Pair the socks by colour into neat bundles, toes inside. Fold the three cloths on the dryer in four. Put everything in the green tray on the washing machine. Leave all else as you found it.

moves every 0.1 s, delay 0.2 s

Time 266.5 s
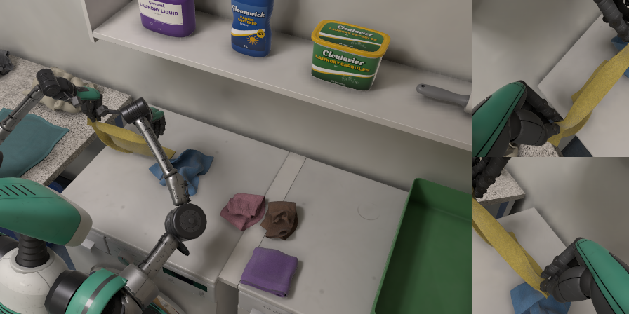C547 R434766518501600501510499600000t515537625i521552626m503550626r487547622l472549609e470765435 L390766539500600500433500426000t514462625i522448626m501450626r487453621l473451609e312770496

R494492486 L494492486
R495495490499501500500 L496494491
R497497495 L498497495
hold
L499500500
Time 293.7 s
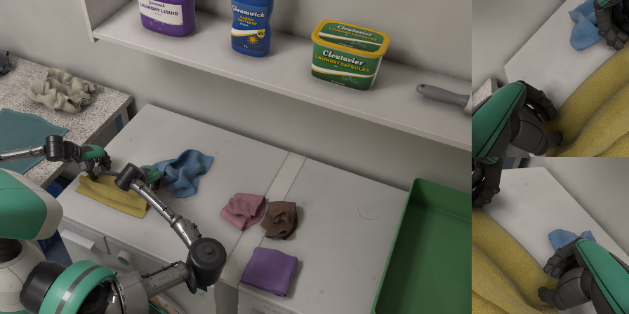C547 R432803493500600502524498597020t515528625i521562626m504564625r488564621l473564609e485766407 L392804513502600502438503422021t514473625i521436625m504438626r487437622l472434610e291768481

Rt500501500i500493499m500495500r500496500l500495500 Li500506500m500507499r500505500l500506500
R501505501i500492499m500494499r500496500l500495500 Li500506500m500507499r500505500l500506500
Rt500501500i500492499m500494499r500496500l500495500 Li500507500m500507499r500505500l500506499
Ri500492499m500494500r500496500l500495500 L499505500i500507499m500506499r500506500l500506499
Ri500492498m500494500r500496500l500495500 Li500508499m500507499r500506500l500506500
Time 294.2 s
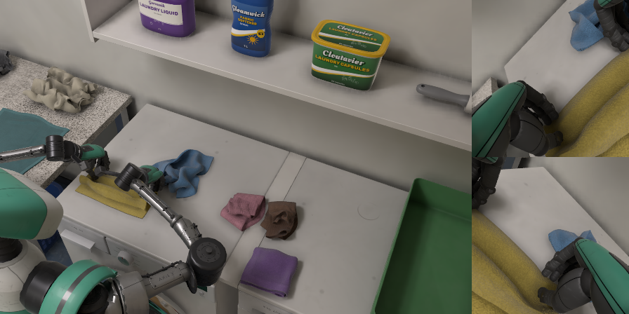C547 R432803494500600503524497597015t515526624i521556626m504557626r488558621l472557609e485766407 L392804513502600502438503422016t515475625i521442626m504444626r487444622l472443610e291768481

Ri499496499m500494500r500495500l500495500 Li500508498m500507499r500506500
Rt500505500i499496499m500497499r500495500 Lt501482496i499509497m500505497
R501504499t501520496i498489496m501495497r500494500 Lt502466489i498516493m501508495
Rt503534488i498481491m501491494 Lt504456480i498520489m501511493
R501505500t505543481i497476488m501487493 Lt503461481
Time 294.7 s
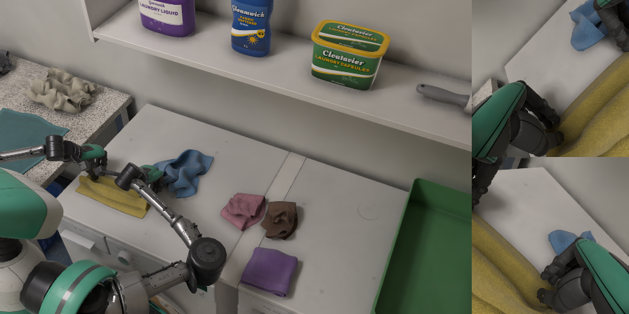C547 R432803494500600503524497597011t515525625i521551626m504552627r488551622l472550609e485766407 L392804513502600502438503422008t516474625i521451625m504450626r487452622l472450610e291768481

R501505501 Lt503462481i496521489m500511494
hold
Rt503538481m499489495 Lt503462482i497523489m500512495
hold
Rm499488495 L500505501t503461481i497524488m500512494
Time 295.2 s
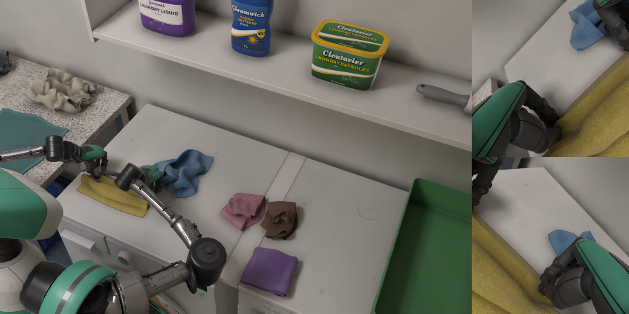C547 R432803494501600503524497597000t517533624i521547625m507548624r488547622l472549609e485766407 L392804513502600502438503422001t517467624i521450626m507452624r487453622l472451609e291768481

Rt503538481 Lt504459480
hold
Rm500490494
hold
hold
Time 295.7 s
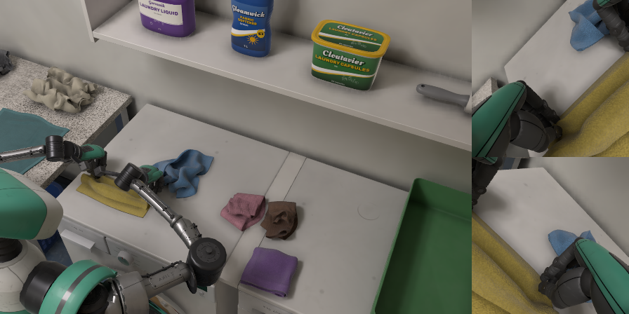C547 R432803494501600503524497597000t518534624i521547625m505546625r488547622l472549609e485766407 L392804513502600502438503422001t517467624i521451625m503453625r487453622l472451609e291768481

R501502499t503539480 L499502500
R500499499499499500500 L499498499499500501500
R500493498498499500500 L498493499
R499487496498498500500 L498487497499501501500
R498482494 L497481495499502501500
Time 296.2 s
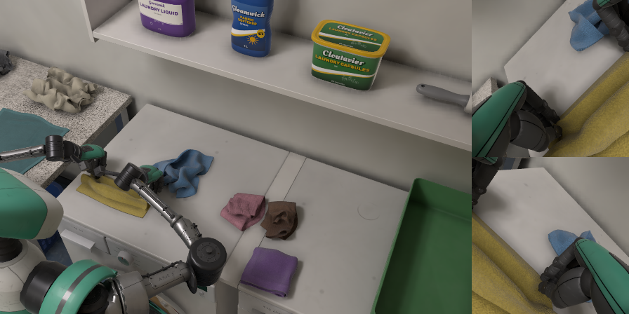C547 R432803493500600502524498597000t518535624i521548625m504546625r488547622l472549609e485766407 L392803513501600501437502422000t517467625i521451625m503453625r487453622l472451609e291767481

R497480493499498500500 L496479494499502501500
R497480492 L496479493
R496480492499498500500 L495480492499501501500
R496481491 L495480491
R495480490500498500500 L495480491500501500500
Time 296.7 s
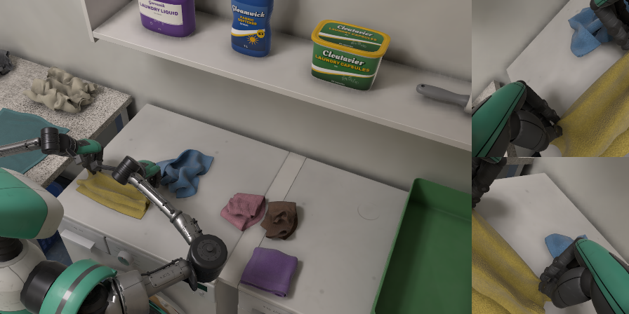C547 R431795491500600500521500598000t518535624i521548625m504545624r488547622l472549609e485763407 L391795510500600500436500423000t517467625i521450625m503453625r487453622l472451609e291765481

R495481489 L495481490500501500500
R495481489e502489499 L495481489500502500500
R494481488499499500500 L494481488
R494482488 L494482487
R494483488 L494484488
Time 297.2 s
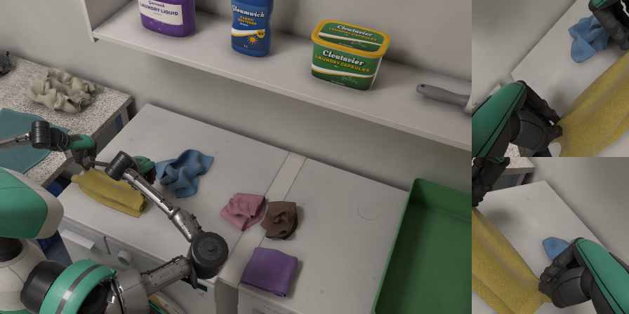C547 R428785486500600500519500598000t518535624i521548625m504545624r488547622l472549609e486759407 L388785506500600500434500425000t517467625i521450625m503453625r487453622l472451609e290761481

R494486489500499500500 L495487489500501501500e496491499
R495489491 L496490491e497492499
R497492494 L497492493
L498496496
hold
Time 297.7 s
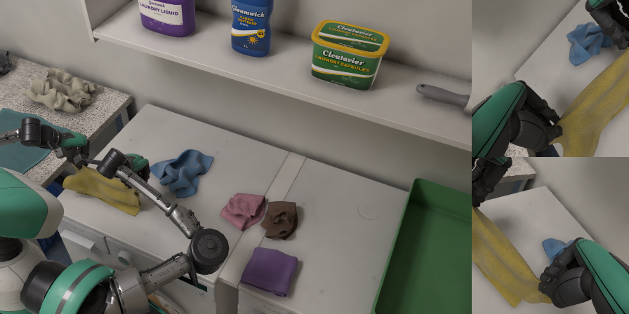C547 R425777480500600500518500598000t518535624i521548625m504545624r488547622l472549609e486755407 L386777500499600500433500426000t517467625i521450625m503453625r487453622l472451609e288758481

R500500500
hold
hold
hold
hold
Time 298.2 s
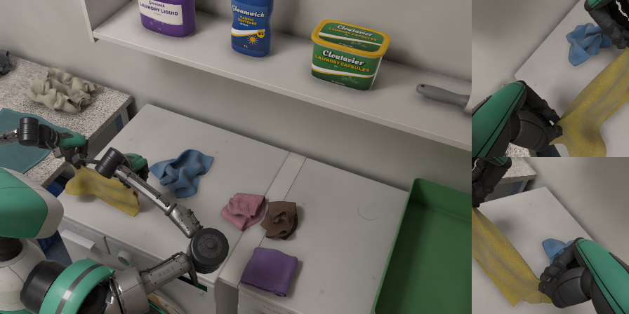C547 R425776480500600500518500598000t518535624i521548625m504545624r488547622l472549609e486754407 L385776499499600500433499426000t517467625i521450625m503453625r487453622l472451609e288757481

hold
R500501499499500501500 L500500500499500500500
R499501499497500501500 L500501500498500501500
R499502499495500501500 L501502500497500503500
R498503498494500501500 L501503500496500504500
R498504498492500502500 L501503501495500504500
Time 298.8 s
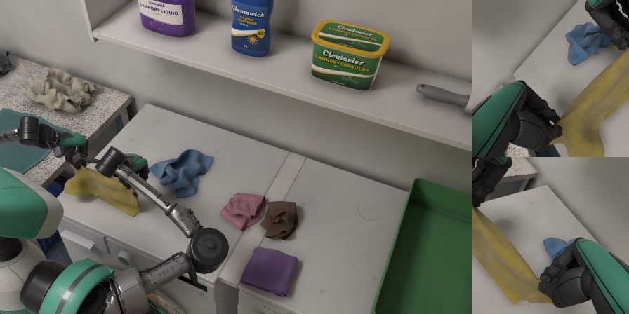C547 R425777479499600497518503598000t518535624i521548625m504545624r488547622l472549609e486755407 L385777499498600498433497426000t517467625i521450625m503453625r487453622l472451609e289757481

R498504498491500502500 L501504500494501505500
R498504498491500502500 L501504501494500505500
R498504498491499502500 L501504500494500505500
R498504498492499501500 L501503500495500505500
R498503498493500501500 L501503500495500504500
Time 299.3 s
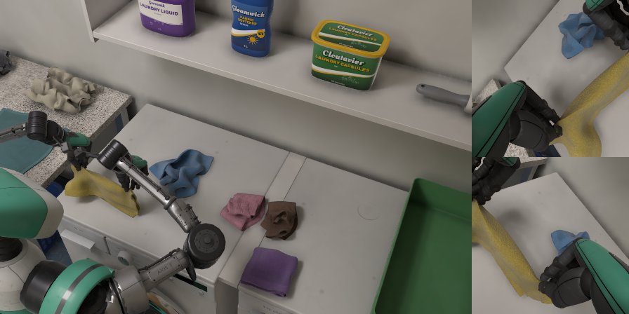C547 R424779478496599483518517597000t518535624i521548625m504544624r488547622l472549609e484755410 L386779499490599489434485427000t517467625i521450625m503453625r487453622l472451609e293758483

R498502498494500501500 L501502501496500503500
R499501499496500501500 L500501501497500502500
L500500500
R500500499499500500500 L500500499
hold
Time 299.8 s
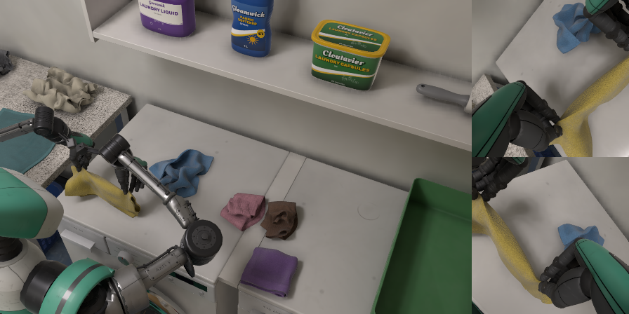C547 R423780477495596473517527595000t518535624i521548625m504544624r488547622l472549609e482755413 L386780499485597482435476428000t517467625i521451625m503454625r487453622l472451609e297758485

hold
R500500500
hold
hold
R500500500
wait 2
R501502502501500500500 L501501502
R503503504502501500500 L502503504501500500500
R505505507503501499500 L503505507503500499500
R506507510504501499500 L504507509504499497500
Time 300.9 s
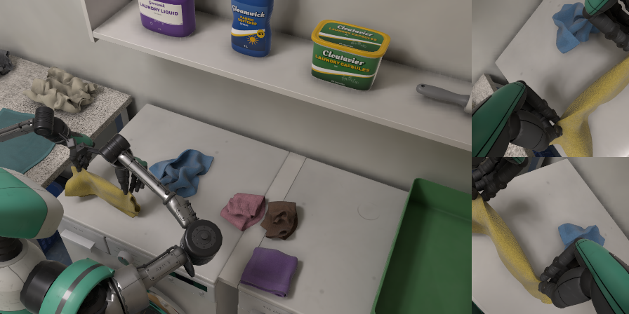C547 R423780477495596473517528595000t518535624i521548625m504544624r488547622l472549609e482755413 L386780499485597482435476428000t517467625i521451625m503454625r487453622l472451609e297758485

R507509512505501499500 L505509511504499497500
R507511513506501498500 L505511512504499497500
R508512513507501498500 L506512512504499496500
R508513512507501498500 L505513512504499496500
R508513512507501499500 L505513511505499496500
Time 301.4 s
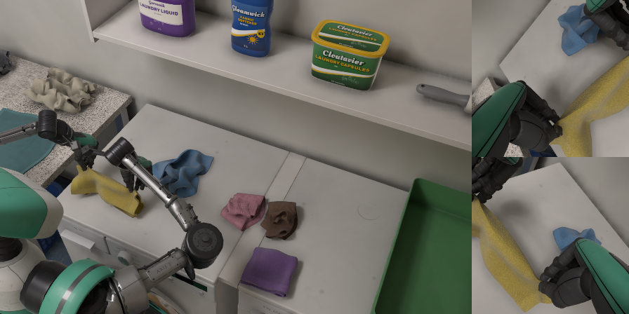C547 R426785483497598481519519596000t518535624i521548625m504544624r488547622l472549609e483758411 L388785505489599488435484426000t517467625i521450625m503453625r487453622l472451609e296760484

R507513512508501499500 L505513511505499497500
R507514511507501498500e504505494 L505514510504499497500
R507515511507501498500e503504495 L505515510504499497500
R506515511505501499500 L504516509503498497500
R505516510504501499500 L503516509503498497500
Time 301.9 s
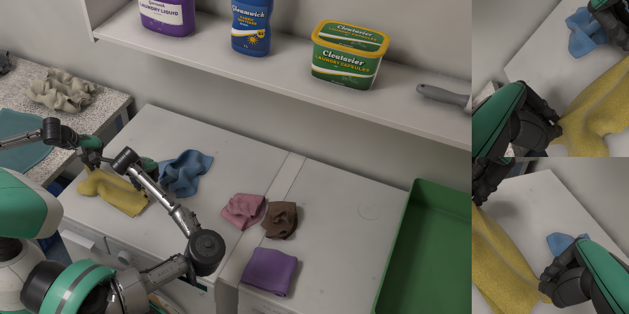C547 R430792490499600493521507598000t518535624i521548625m504544624r488547622l472549609e484761409 L392792511495600495435493424000t517467625i521450626m503453625r487453622l472451609e295764483

R504515508503502499500 L503515507502498498500
R504514507503502499500 L503513506502498498500
R503510505502502500500 L502510504
R502508503 L501507503501498499500
R501503501501501500500 L500504501
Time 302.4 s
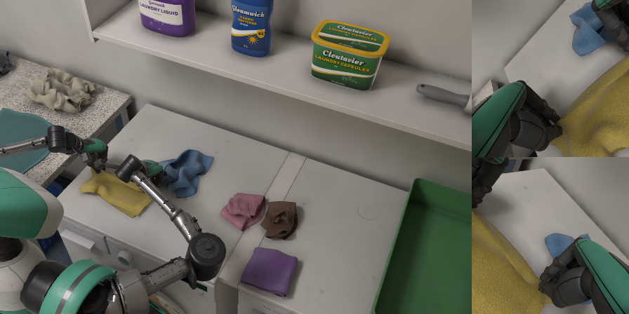C547 R432799494500600499523501597000t518535624i521548625m504544624r488547622l472549609e484764408 L393799514499600499437498422000t517467625i521450626m503453625r487453622l472451609e295767483

R500501500
hold
L500499500
hold
R500498500 L500497500
R499494500 L500494499
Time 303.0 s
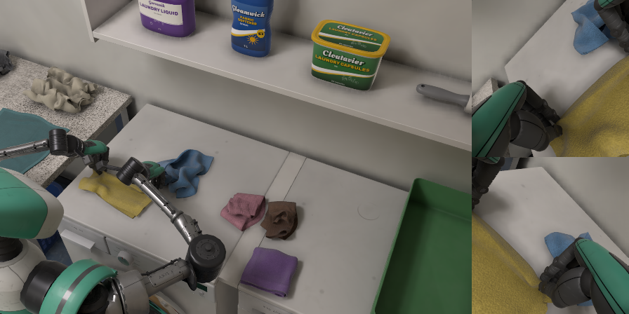C547 R433801495500600501525500597000t518535624i521548625m504544624r488547622l472549609e484765408 L394801515500600500438500421000t517466625i521450626m503453625r487453622l472451609e295767483

R499489499499499500500 L499489498500501500500e499493501
R498484497499498500500 L499484497500502500500
R498479496 L498480496501502500500
R497476495500498500500 L498476494501502499500
R496475494500498500500 L497475492500502500500
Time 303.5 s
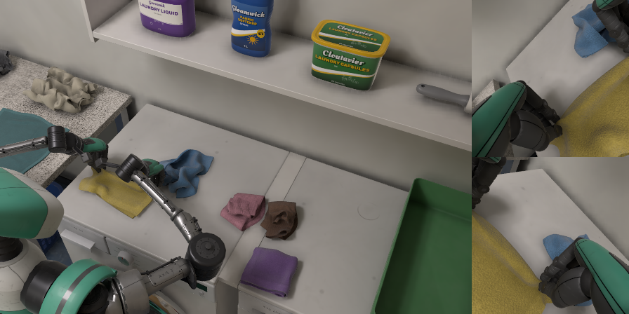C547 R433797495500600500524500597000t518535624i521548625m504544624r488547622l472549609e484763408 L393797515499600500437499422000t517466625i521450626m503453625r487453622l472451609e295765483

R496475493500498500500 L496475492500502500500
R495476491500498500500 L495476491500502500500
R495476489500498500500e502487499 L494476489500502500500
R493477487500498500500 L494476487
R493477486500498500500 L493477486500502500500
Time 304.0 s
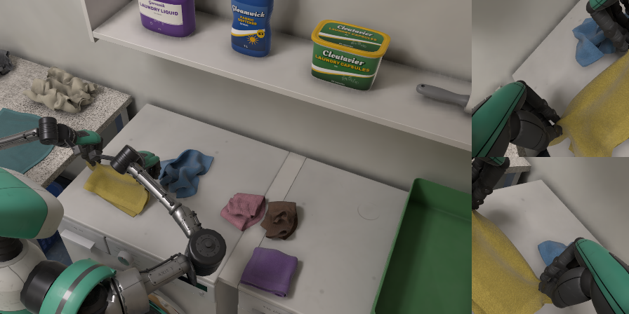C547 R431786492500600500521500598000t518535624i521548625m504544624r488547622l472549609e484759409 L392785511500600501435500424000t517466625i521450626m503453625r487453622l472451609e294762483

R492478485 L493479485
R493479484499499500500 L492480484
R492481483 L492481483e495489498
R492482483 L491482483
R491484483 L491484483
